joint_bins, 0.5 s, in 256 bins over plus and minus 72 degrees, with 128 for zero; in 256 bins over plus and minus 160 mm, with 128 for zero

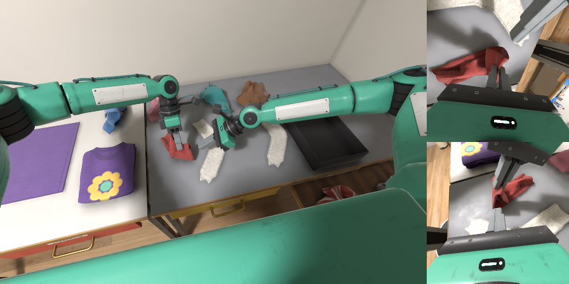R joints 82 47 -110 113 106 -23 -41, 502 -56 873, 5 77 -64, 100 -7 0, 0. L joints 86 17 -105 82 115 -85 -26, 522 25 870, -49 -4 -87, -87 -5 49, 7. Torso joints 634. Base. Head -12 54. Camera 128 -16 1415, 57 -12 -81, -21 -98 0

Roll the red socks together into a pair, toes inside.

125 128 134 124 137 120 117 3 121 122 130 100 149 113 119 14 123 128 128 128 128 128
